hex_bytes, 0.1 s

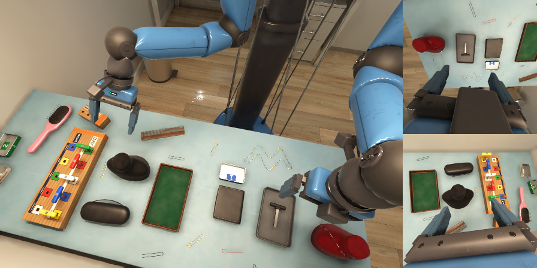R -247 504 290, -32 83 -45, -95 -26 20, 94. L 233 444 65, 0 100 0, -90 0 43, 94. Base. Camera 729, 1 89 45, 100 -1 0

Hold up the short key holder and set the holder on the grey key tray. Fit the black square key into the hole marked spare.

7FA7FD8057F880D5940008017FE8098007FFA57000800800800
